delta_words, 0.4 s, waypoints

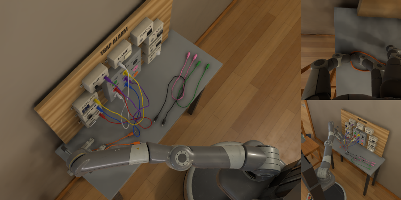R -288 1484 298, -18 96 22, 65 -5 76, 0, tips 0 -11 158, 30 108 170, 0 7 161, -30 123 159. Base. Camera 1490, 2 92 38, 100 -3 0

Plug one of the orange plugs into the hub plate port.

R left 3 up 11 near 2 tipnear 1 tipleft 1t500507495i500491506m500485491r500491507 B500500500
